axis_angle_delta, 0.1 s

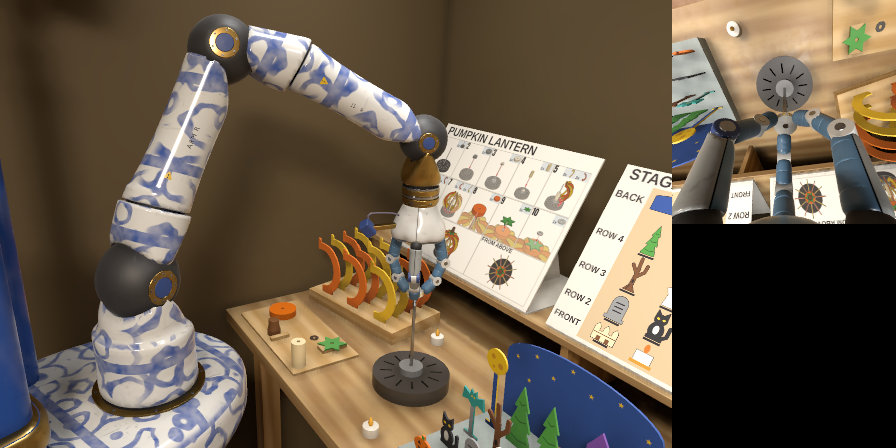R 441 -213 192, 0 0 -100, 88 47 0, 21, tips 0 -17 146, 17 10 147, -17 10 146. Base. Camera -342 -685 616, 73 60 -33, 64 -77 1

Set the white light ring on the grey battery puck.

position: 0.0 0.1 -0.2; gripper: 0.6; thumb: 0.0 0.6 -0.3; index: -1.0 -0.6 -0.5; middle: 0.8 -0.4 -0.4
base: 0.0 0.0 0.0
